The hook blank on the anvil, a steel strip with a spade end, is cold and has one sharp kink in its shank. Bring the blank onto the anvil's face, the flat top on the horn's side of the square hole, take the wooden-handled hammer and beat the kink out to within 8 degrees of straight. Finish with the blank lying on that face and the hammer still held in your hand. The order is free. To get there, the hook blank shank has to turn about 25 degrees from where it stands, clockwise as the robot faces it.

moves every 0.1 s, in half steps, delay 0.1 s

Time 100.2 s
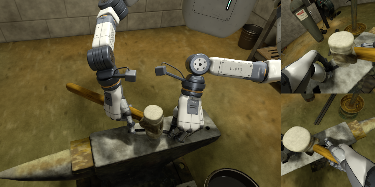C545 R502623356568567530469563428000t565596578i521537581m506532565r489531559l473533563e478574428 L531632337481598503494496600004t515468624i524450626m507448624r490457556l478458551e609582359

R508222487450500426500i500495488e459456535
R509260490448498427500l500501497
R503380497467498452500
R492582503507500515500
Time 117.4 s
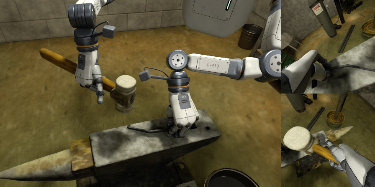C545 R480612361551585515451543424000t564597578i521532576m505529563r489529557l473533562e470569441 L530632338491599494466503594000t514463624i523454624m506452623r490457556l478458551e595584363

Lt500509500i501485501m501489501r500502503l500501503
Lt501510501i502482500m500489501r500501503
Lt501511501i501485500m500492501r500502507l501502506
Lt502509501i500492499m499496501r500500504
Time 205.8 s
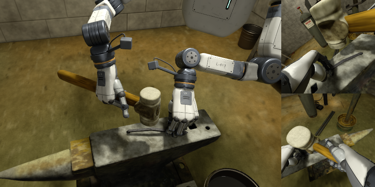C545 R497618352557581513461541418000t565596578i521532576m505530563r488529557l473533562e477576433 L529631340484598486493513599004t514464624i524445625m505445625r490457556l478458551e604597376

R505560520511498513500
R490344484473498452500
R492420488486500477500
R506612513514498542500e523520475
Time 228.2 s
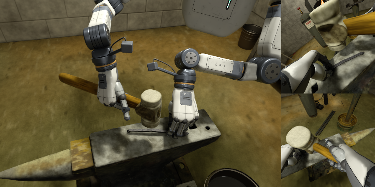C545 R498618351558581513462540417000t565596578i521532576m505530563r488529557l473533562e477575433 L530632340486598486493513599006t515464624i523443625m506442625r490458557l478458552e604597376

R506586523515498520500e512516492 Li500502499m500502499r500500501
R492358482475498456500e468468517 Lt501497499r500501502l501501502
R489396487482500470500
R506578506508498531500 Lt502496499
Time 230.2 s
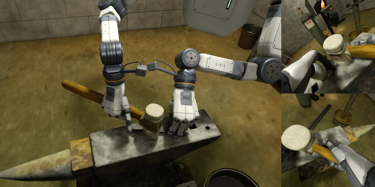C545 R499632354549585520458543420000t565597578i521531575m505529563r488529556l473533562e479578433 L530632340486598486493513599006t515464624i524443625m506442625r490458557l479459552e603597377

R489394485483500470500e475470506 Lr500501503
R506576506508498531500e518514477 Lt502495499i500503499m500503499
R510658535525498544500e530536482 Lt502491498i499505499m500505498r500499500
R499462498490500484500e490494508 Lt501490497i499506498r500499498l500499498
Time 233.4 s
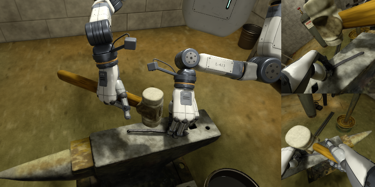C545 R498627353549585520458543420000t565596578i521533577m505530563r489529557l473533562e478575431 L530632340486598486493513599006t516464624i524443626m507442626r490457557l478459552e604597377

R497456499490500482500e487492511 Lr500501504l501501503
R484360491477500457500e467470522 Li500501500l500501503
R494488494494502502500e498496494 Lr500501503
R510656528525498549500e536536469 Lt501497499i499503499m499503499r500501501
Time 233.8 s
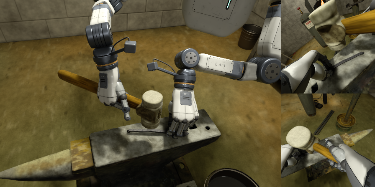C545 R498619351554583515460541418000t565596578i521532576m505530563r488529557l473533562e476573432 L530632340486598486493513599007t515464624i524442626m507442625r490459561l478460556e604597377

R503560520510498511500e509516495
R486348484473498452500e465466522 Lt501498499m500502499r500500499l501500499
R488422489485502480500 Lt501496499m500503499
R510612516514500542500 Lt502493499i500504499m500504499r500499498l500499498
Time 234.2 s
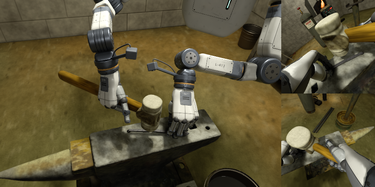C545 R498616350557581513461540417000t565596578i521532576m505530563r489529557l473533562e475573432 L530632340486598486493513599006t515464624i523443625m506442625r490459561l479461555e604597377

R509632533522498535500 Lt501490497i499505498m500506498r500499497l500499498
R494404487483500468500 Lt501490497i499506498l500499498
R486372490481500462500 Lt501493498i499504499m500503499r500499497l500499498
R499524498499500515500 Lt502495499i500503499l500499498
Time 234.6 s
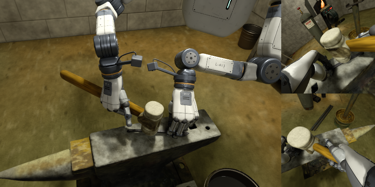C545 R498616351558580513461542418000t565596578i521534577m505530564r489529557l473533562e475573433 L529632340486598486493513599005t515463624i523444625m507443625r490458558l478459553e603597377

R509658533526498546500e531532473 Lt501496499i500502499m499502499
R499510509501498497500e495496497 Lt500498499r500500501l501500501
R487348486475498451500 Lm500501499r500501502l501501502
R492454490490502489500 Lm500502499r500501503
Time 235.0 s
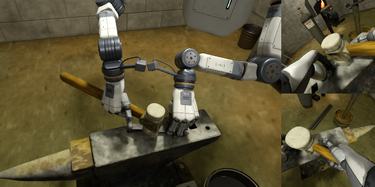C545 R498619352558580516462544419000t564597578i521533577m505530564r489529557l473533562e475573433 L529632340486598486493513599006t514464624i524443625m506442625r490458558l479459553e603597377

R508642523520498548500 Lt502493499i499504499m500504498
R505600528517498526500 Lt501489497i499506498m500506497r499500499
R492364482475498458500 Lt502487496i498507498m500507497r499499498l500499498
R485394488483502470500 Lt502488497i499506498
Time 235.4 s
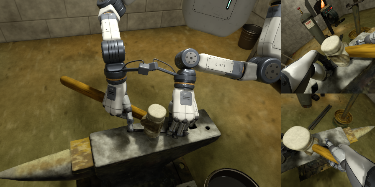C545 R498623354555581519461545420000t564596578i521534578m505530564r489529557l473533562e476575433 L529632340486598486493513599005t515463624i524444625m507443625r490458559l479459553e603597377

R504574507508500529500e518512477 Lt502491497m499505498r500499498
R508656535527498544500e528532478 Lt501493498i499504498m499504498r500499498
R497458499492498482500e487490506 Lt500495499i499503499m499503499l500500499
R484358489476500455500e465466520 Lt501497499m500502499r500499500
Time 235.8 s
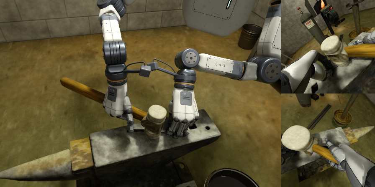C545 R499628355550584522459545421000t564596578i521533578m505530564r488529557l473533561e477575432 L529632340486598486493513599005t515463624i523443625m506442625r490457557l478459552e603597377

R493486492492502503500 Lt502496499m500503499r500500501l500500501
R510656528523498549500
R503562520510498511500 Lt501496499r500501501
R487346481473500452500
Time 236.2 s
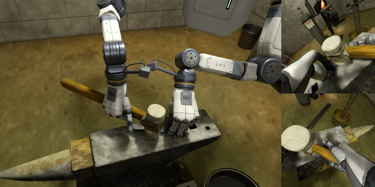C545 R499631354547586522458543420000t565596578i521532576m505529563r488529556l473533562e478576431 L530632340486598486493513599006t515464624i523443625m506442625r490457558l478459552e603597377

R488420489487502479500
R508614516516498541500e528524471
R506634532524498534500e523526480
R494402487480500467500e475476513
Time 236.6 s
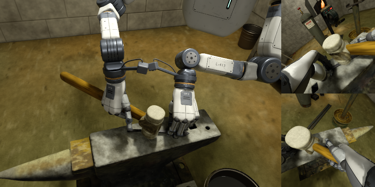C545 R499632354545586522456543421000t565597577i521531575m505529562r488529556l473533562e479576430 L530632340486598486493513599006t515464624i523444625m506443625r490458558l478459552e603597377

R484370489478502461500
R499528498499500515500
R498662539529498554500
R458516533514498523500
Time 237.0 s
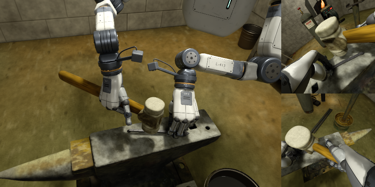C545 R498633354543588522455542421000t566596577i521531574m505529562r488529556l473533562e478576430 L530632340486598486493513599006t515464624i523444625m506443625r490458558l478459552e603597377

R426352519493500485500
R441364501487502481500
R487436498
Re497492499
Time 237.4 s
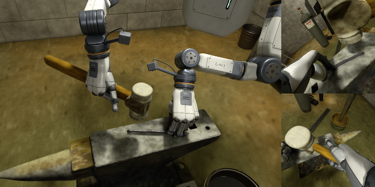C545 R489613356549585520458543420000t564597578i521533577m505530563r488529557l473533562e472569434 L530632340486598486493513599006t515464624i523444625m506443625r490458558l478459552e603597377

Re497492499
hold
hold
R497490499
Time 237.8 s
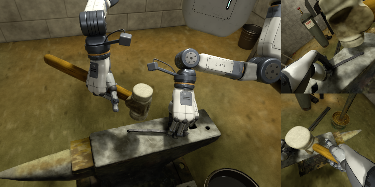C545 R489613357548585521458544421000t564597578i521533577m505530563r488529557l473533562e472568434 L529632340486598486493513599006t515464624i523444625m506443625r490458558l478459552e603597377

hold
R496490499
Lt500496499m500502499r500500501l501501501
hold
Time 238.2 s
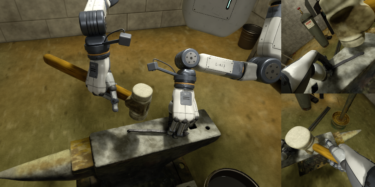C545 R488613357548585521458544421000t564597578i521533577m505530563r488529557l473533562e472568434 L529632340486598486493513599006t515464624i523444625m506443625r490458558l478459553e603597377

hold
R499492498
L500502500t500497499i500502499
Lt500499500i500501500m500501500
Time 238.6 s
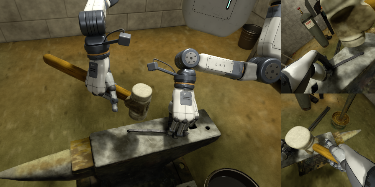C545 R488613357548585521457544421000t564597578i521533577m505530563r488529557l473533562e472568434 L529632340486598486493513599006t515464624i523444625m506442625r490458559l479460553e603597377

Lt500501500i500499500m500499500
Lt500502500i500498500m500498500
hold
L501500502
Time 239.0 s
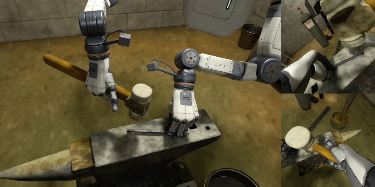C545 R488613357548585521458544421000t564597578i521533577m505530563r488529557l473533562e472568434 L529632340486598486493513599008t515464624i524442625m506441625r490458559l479460553e603597377

L503500501
L504500501499500503500t500502501
L509500501500500506500t500503501
L511500501499502509500
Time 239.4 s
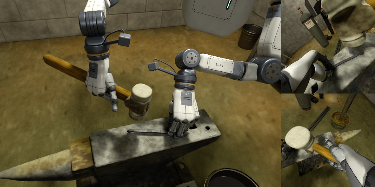C545 R488613357548585521458544421000t564597578i521533577m505530563r488529557l473533562e472568434 L530632340484598486493513599008t517464624i524441625m506440625r490458559l479460553e605598377

L511500501499502509500t498504501
hold
L504500501t497504501
hold
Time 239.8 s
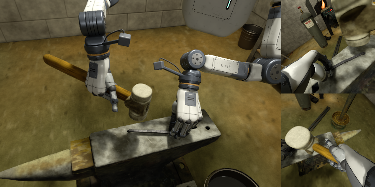C545 R488613357548585521458544421000t564597578i521533577m505530563r488529557l473533562e472568434 L531632340480597486493513599009t517465624i524441625m506440625r490458559l479460553e608598377

L503502501t498499500m500502500r500502507l500501506
Lt499490497i499504499m500505498r500502505l500501504
Lt500483494i499508497m499509496r500500501l500500501
L502502499t501483493i499508497r500500497
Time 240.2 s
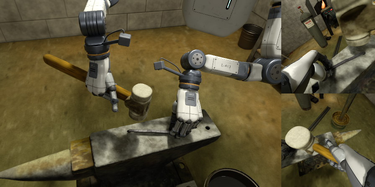C545 R488613357548585521458544421000t564597578i521533577m505530563r488529557l473533562e472568434 L531632340480597486493513599005t516462623i523443625m506442625r490460564l478461557e608598377

Lt501485494m499509496l501499498
Lr500500497l501499498
Ll501499498
Lr500499497l500500498
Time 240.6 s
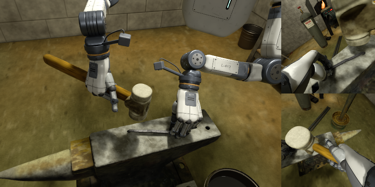C545 R488613357548585521458544421000t564597578i521533577m505530563r488529557l473533562e472568434 L531632340480597486493513599004t516462623i524444624m506442625r490459560l479459554e608598377

Lt501486495m500508497r500499497l500500498
Lt501487495l500500498
Lm500507497
R522474484489500487500 Lt501488496i499505499r499499499l500499499
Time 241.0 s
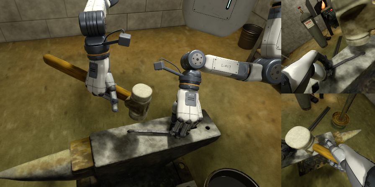C545 R488613357548585521458544421000t564597578i521533577m505530563r488529557l473533562e472568434 L531632340480597486493513599004t516462623i524444624m506442625r490458557l479459552e608598377

R561446456480500471500 Lt501489496l500499499
R575510460490498489500e521514463 Lm500506497
R548660505519500542500e543542458 Lt500490497r500499499
R514668529524500547500e536542475 Lt500492497i499503498m500505498
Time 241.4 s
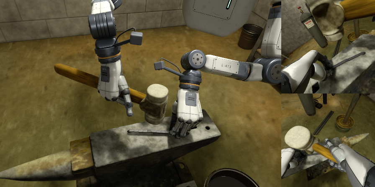C545 R500623351544587523455543422000t565596578i521533577m505530563r488529557l473533562e478572427 L531632340480597486493513599004t517462623i524444625m507442625r490457556l478458551e608598377

R495452497487500481500e486492509 Lt500492498
R482362485475502458500e463466523 Lt501493498i499502499m499503499
R493510498494502508500e503502495 Lt501491497i499504499m499505498
R508650531522498545500e535540478 L500502500t502489496i499505498m499506497
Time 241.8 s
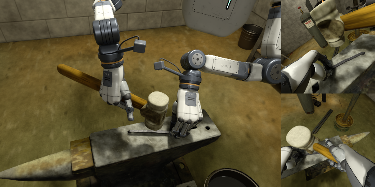C545 R500619350547586519456542420000t565596578i521533576m505530563r488529557l473533562e477571427 L532632340480597486493513599004t516462623i523443624m506442625r490457556l478458551e608598377

R500512513501498497500e497506505 Li499505498
R485344482472500455500e463464521 Li499504499m500506498
R489470493491502497500e491490499 Lt502488496i499505499
R509644527520498546500e537536471 Lt502486495i499506498m500508497
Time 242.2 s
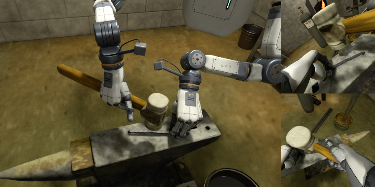C545 R500616349549586518457541419000t565597578i521532576m505530563r488529557l473533562e476570428 L532632340480597485493513599003t516461623i523444624m507442625r490457556l478458551e608598377

R501560521510498509500e508516497 Lt502489497i500505499m499507497
R488342477469498451500e465466520 Lt501494498i500501499m499504498r500500501
R486434490486502484500e483484506 Lt501497499i500499500m499502499r500501502l501501502
R509628520517498543500e535532471
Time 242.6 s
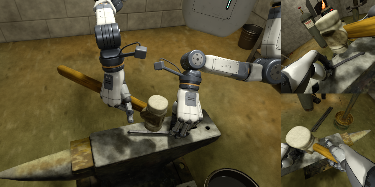C545 R500613349551584516459541418000t565597578i521532576m505530563r488529557l473533562e476570428 L532631340480597485493513599003t516462623i523444624m506442625r490457557l478458551e608598377

R503602528517500524500e517526488 Lm500504498r500501502
R489358480472500455500e465468522 Lm500504499l500500501
R482400489482502472500e473474515 Li500501500r500500502l500500501
R506598513510498535500e529524473 Ll500501502
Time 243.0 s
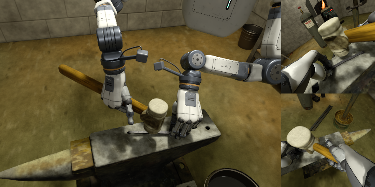C545 R500612349552584516459541418000t565597578i521533576m505530563r489529557l473533562e476570429 L531632340481597486493513599005t517462623i523443624m506442625r490458559l478459553e608598377

R506630532522498535500e526532483 Li500502500
R492404490483500468500e474478517 Lr500501501
R484378489480502465500 Lt500494499
R501552504501500523500 Lt500493498i500503499
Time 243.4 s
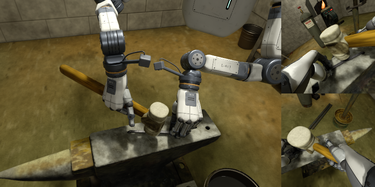C545 R500613349552584516459542419000t565597578i521533577m505530564r489530557l473533562e475570429 L531632340481597486493513599005t516463624i523443625m506442625r490459560l478460555e608598377

R506646532522498541500 Lt500492498m500505498r500499499l501499499
R496456499491498480500 Lt500491497i499505498r500499498l501499498
R482358485477500457500 L500502500t501493498i499503499r500499497
R495508497497500509500e502498489 Lt501494498m500504498l500499498
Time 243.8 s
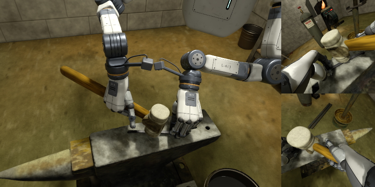C545 R500614350553583518460543419000t564597578i521533577m505530564r489530557l473533562e476570429 L531632340481597486493513599004t516462624i523444625m507442625r490458559l479459553e608598377

R508650529522498545500e533534472 Lt501495499i500502500r500499498
R498510511501500496500e497504503
R485346482474500454500e464464525 Lm499503499
R491468492491502497500e492490501 Lt501495499
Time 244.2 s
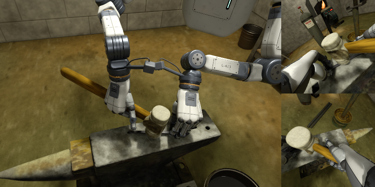C545 R499616351552583519459544420000t564597578i521533577m505530564r488530557l473533562e476570429 L531632340481597486493513599005t516463624i524444625m507443625r490457557l478458552e608598377

R504650530520498548500e535536473 Lt500498499i500501499m499502499r500501501l500501501
R467582545517498524500e501516508 Lt500499499m500502499r500501502l501501502
R424374517481498475500e448456547 L500502500t499499500i500499500m500501500r500501503l501501503
R429366509480502471500e453454541 Lt500497499i499500500r500501503
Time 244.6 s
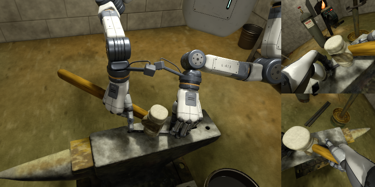C545 R492622356543587524455544422000t564597578i521533577m505530564r489529557l473533562e474570432 L531632340481597486493513599006t516463624i524443625m506442625r490458559l479460554e608598377

R480422496e481476513 Lt500494499i499502500m500503499
Re498496501 Lm500504498r499500500
Lt500493498i500503499r499499498l500500499
R497488499 Lt500494498l500500498
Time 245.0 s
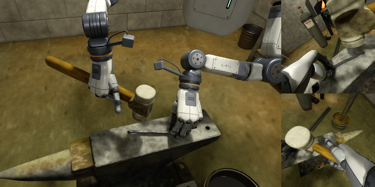C545 R490613356548585521458543420000t564597578i521533577m505530564r489529557l473533562e473567433 L531632340481597486493513599005t516463624i523443625m506442625r490458560l479460555e608597377

R504484494494500494500 Lt500497499i500501499m500502499r500499498l500499498
R532464475489500480500 Li500501500
R561468461485502475500 Lr500500501l500500501
R554588486506502517500 Lt500495499i500503500m500504499r500501501
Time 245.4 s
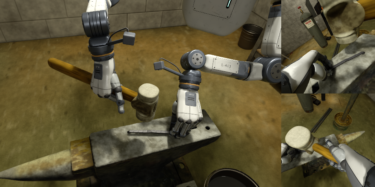C545 R497609351555582517461543419000t564597578i521533577m505530564r489529557l473533562e474568430 L531632340480597486493513599005t516463624i524443625m507442625r490458559l478459553e608597377

R530706526528500558500e552558455 Lr500501500l501500500
R503580520510500518500e511522490 Lt500496499r500500499
R488352483472498455500e460466526 Lt500498499i500501499m499502499
R484422491485502480500e477480514 Lt500499499r500500501l500501501
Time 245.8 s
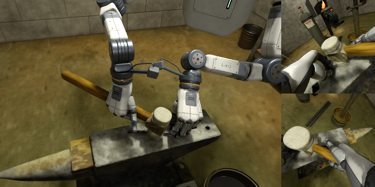C545 R499620352550584522457546422000t564597578i521534578m505530564r489530557l473533562e476571429 L531632340480597486493513599005t515463624i524443625m507443625r490458559l479459553e608598377

R510618516513498540500e534530470 Lt501499500i500500499m500501500r500501502l500501502
R506618532520498529500e523530486 Lr500501503l500501503
R489378485476500460500e468472524 Lt501495499i499502500m500503499l501500501
R480394492482502470500e468472519 Lt502492498i499503499m499504498r500499499l500499499
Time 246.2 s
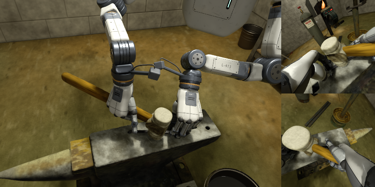C545 R500623353548585524457546423000t564597578i521534578m505531565r489530557l473533562e477571428 L531632340481597486493513599006t515463624i524443625m507442626r490459561l478460556e608598377

R504576507508498529500e523520475 Lt502493498r500500497l501499498
R509640533524496538500e532538475 Lt501496499i500502499m500503498r500500497
R492432496487500475500e481486513 Lt501497499i500501500m500503499r500500499l500500499
R480374490479502463500e465468522
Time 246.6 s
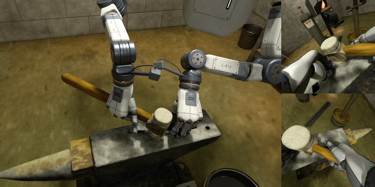C545 R500625353545585526456546423000t564597578i521534578m505530564r489530557l473533562e477572428 L531632340480597486493513599005t516463624i524444625m506442625r490459559l479459554e608598377

R498532501499500515500e510508486 Lt502496499i499502500m500503499
R510648530523498543500e535538473 Lt501496499
R496484508497498491500e491496505 Lt500497499i500501499
R481358487475500458500e460462526 Lt500498499m500502499r500500501l501500501
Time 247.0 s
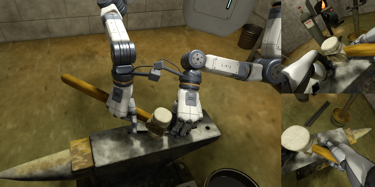C545 R500627353543586526455545423000t564597578i521533578m505530564r488530557l473533562e478572427 L531632340480597486493513599005t516463624i523443625m506443625r490459559l478459554e608598377

R494494496494502502500 Lt500498500
R511648528522498545500 Lt501496499i499502500m500503499
R501534516506498504500 Lt501493498i499503499m500504498
R486346484474498454500 Lt501492497m499505498r500499498l500500498
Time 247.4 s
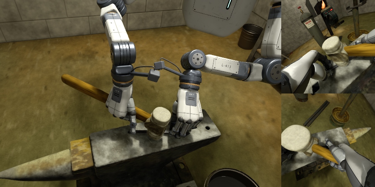C545 R501629353541587526455544423000t564597578i521532577m505530564r488529556l473533562e478573427 L531632340480597486493513599005t516463624i523444625m507443625r490459560l479459554e608598377

R489456491490502491500e488486502 Lt501493498m499504498
R509638520519498544500e538532464 Lr500499497
R502582525515498518500e514520491 Li500502500l500499498
R487352481472498455500e462462525
